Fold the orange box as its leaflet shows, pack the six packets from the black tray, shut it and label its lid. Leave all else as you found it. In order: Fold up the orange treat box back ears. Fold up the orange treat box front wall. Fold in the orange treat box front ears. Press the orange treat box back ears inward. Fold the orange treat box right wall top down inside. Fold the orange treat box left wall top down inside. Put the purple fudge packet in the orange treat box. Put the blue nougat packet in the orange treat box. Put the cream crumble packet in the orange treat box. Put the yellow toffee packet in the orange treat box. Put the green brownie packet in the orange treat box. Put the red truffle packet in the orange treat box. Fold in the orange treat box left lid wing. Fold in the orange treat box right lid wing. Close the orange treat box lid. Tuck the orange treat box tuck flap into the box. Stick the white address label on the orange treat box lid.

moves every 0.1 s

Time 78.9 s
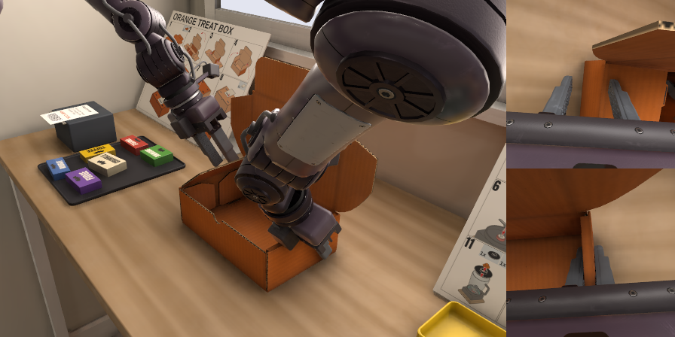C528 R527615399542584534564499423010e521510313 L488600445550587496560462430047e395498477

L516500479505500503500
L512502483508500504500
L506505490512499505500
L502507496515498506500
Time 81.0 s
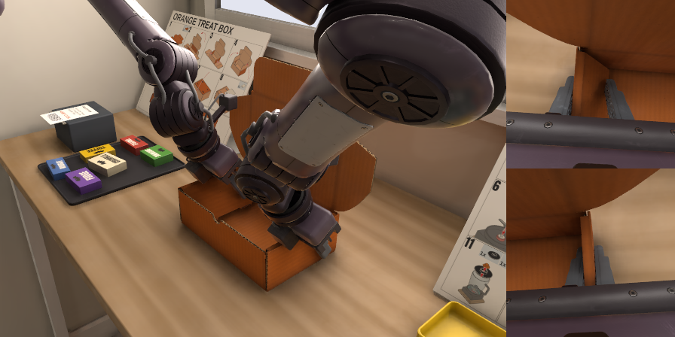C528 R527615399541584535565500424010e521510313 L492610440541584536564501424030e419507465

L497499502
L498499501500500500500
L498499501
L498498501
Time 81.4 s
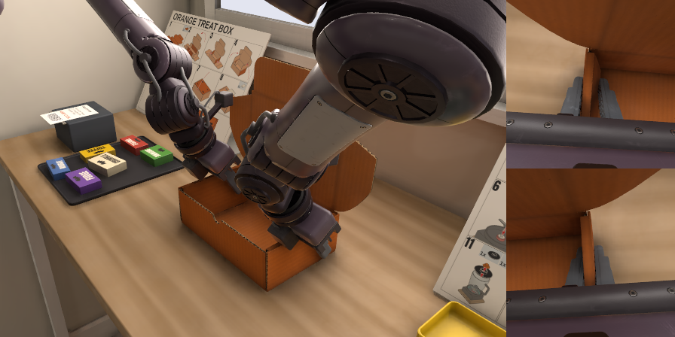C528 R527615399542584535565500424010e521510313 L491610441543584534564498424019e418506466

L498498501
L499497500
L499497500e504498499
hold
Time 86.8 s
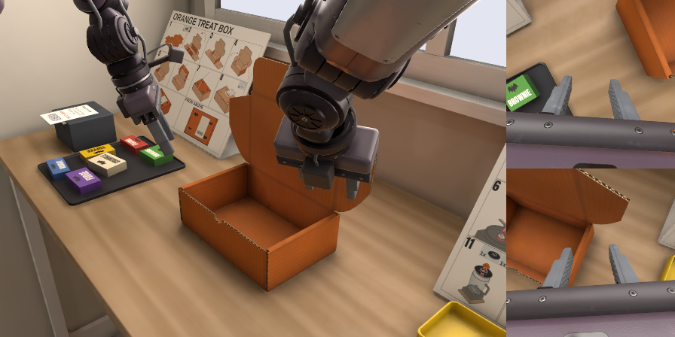C528 R526579387520582553592503461047e519487281 L460594452535593508514503401047e382486481

R511459492513466495500 L452504507501530504500
R513460502512465498500 L451506506500531504500e457493493
R514461509511465500500 L449506506500531504500e457497489
R516462515510465502500 L448506505500532504500e462496488
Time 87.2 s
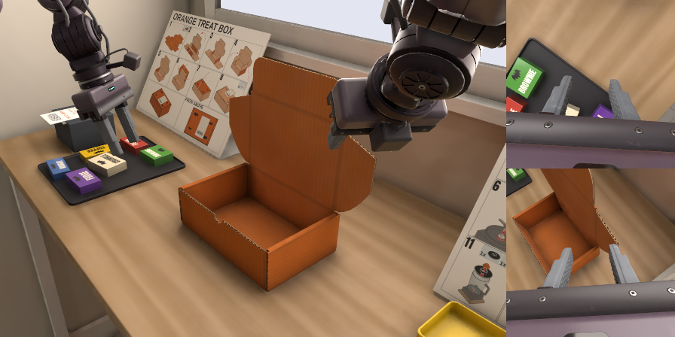C528 R532562387490570571599501513047e515480274 L438596454529595494468503405047e361482478

R516463517510466503500 L449505504501532504500
R516462518510466503500 L449505504501531504500
R515465517509468503500 L452505504500529504500
R509477511505481502500 L470503503500518503500
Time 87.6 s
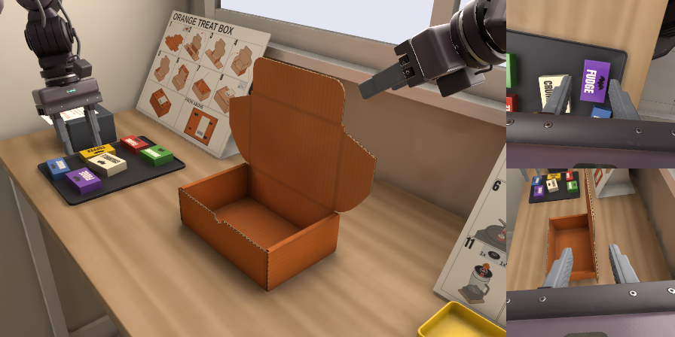C528 R540544395449558564578499563047e525480291 L414598456517597482426500432047e349479473

R501491504 L489501501
R498499499500499500500
hold
L500499498
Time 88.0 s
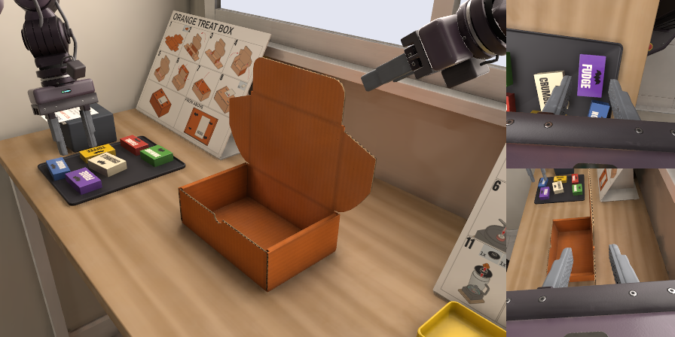C528 R540544396447557563576499565047e527479295 L413598456516597482425500434047e348479472

L500501499500500500516
L500507499
L498514498
L497516497
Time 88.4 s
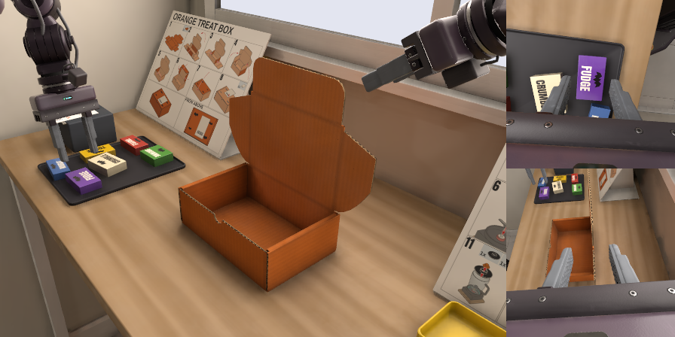C528 R540544396447558563576500564047e527479295 L413602456516597482425500434057e350480473

L497517496
L498521497
L499524498
L499521499
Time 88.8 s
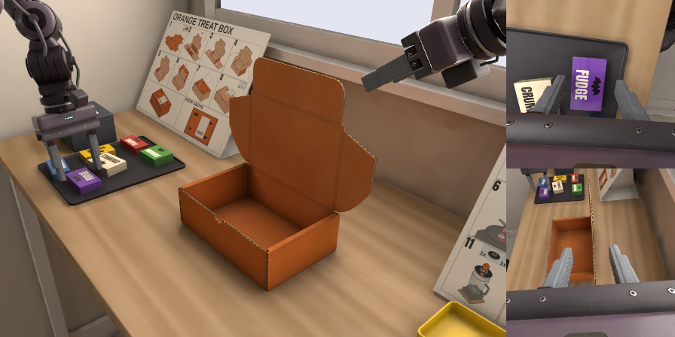C528 R540544396448558563577499564047e527479295 L413612455516597482425500434063e356484475

L499515500e507511501
Re501497502 L499509500e502508499
L499504499e500505499
hold
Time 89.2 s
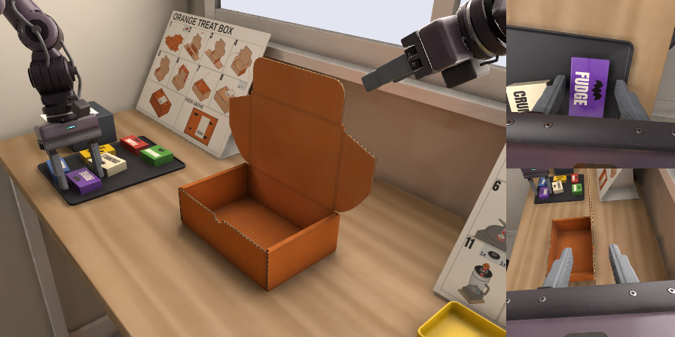C528 R540544396448558563576499564047e527478295 L413616455516597482425500434063e357487475

hold
hold
hold
L499500500500500500460
L499500500500500500460
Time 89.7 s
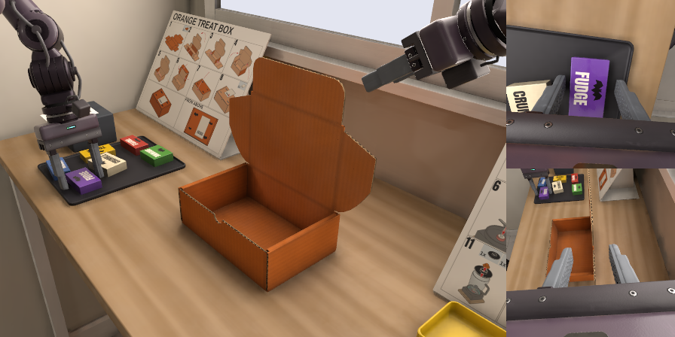C528 R540544396448558563576500564047e527478295 L413616455516597482425500434063e357487475

L499499499500500500460
hold
L500499500501500500460
R499499499 L500500500500500500460
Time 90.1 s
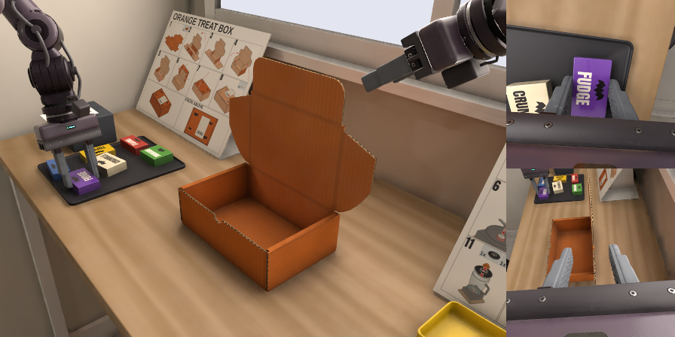C528 R540544396448558563576499564047e527478295 L413616455516597482425500434045e357487475

L500496499500499499490
L501476499500498499490
L506457500500495500490
L523457500500482500500
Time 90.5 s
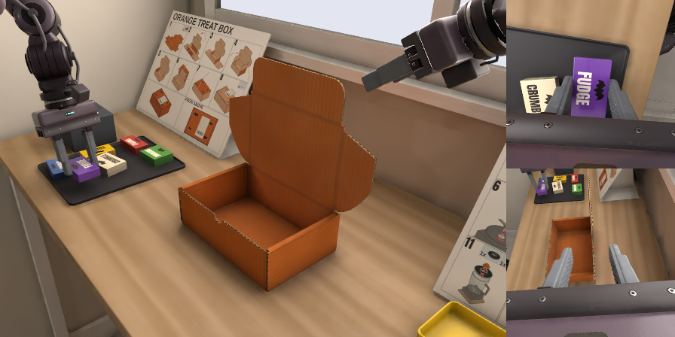C528 R540544396448558563576500564047e527478295 L414606455517597483428500431044e351483474

L540469499500469500500
L551481500500462500500
L554489501500459500500e537511513
L553492501500458500500
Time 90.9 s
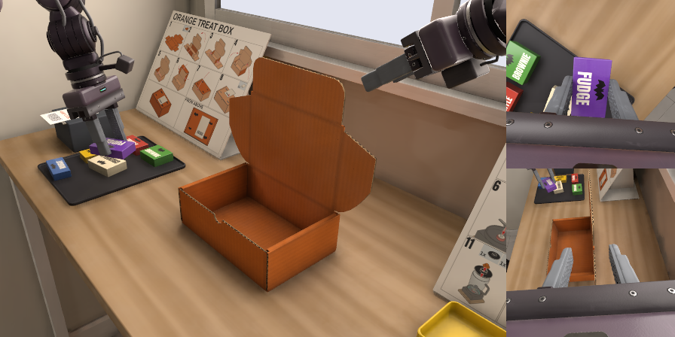C528 R540544396448558563577499564047e527478295 L435596456523597494474500403044e359485477

L553491500500458500500
L552492496500460499500
L551492491500463499500
L548494480500472500500e563517497
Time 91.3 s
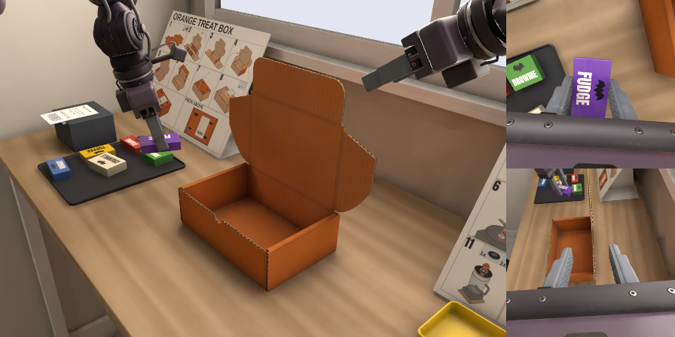C528 R540544396448558563576499564047e527478295 L458593455523597508533500406044e381492480

L546497471500481500500e564516491
L543498465500488500500e559517485
L539499461500493500500e555516480
L537500460500495499500e552513476
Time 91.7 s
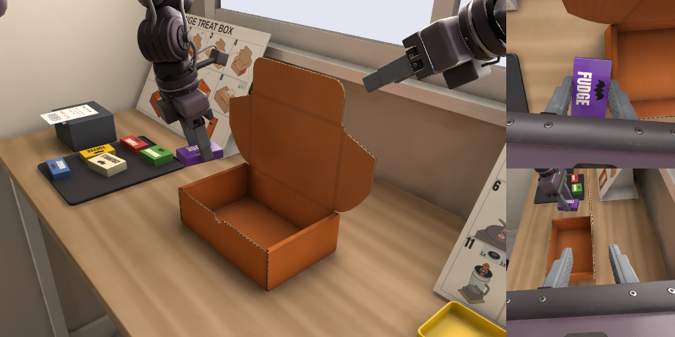C528 R540544396448558563576500564047e527478295 L476593442521597513551500414044e407499474

L537500461500495499500
L538499461500495500500
L538499461500495500500
L538500461500495500500e543506460
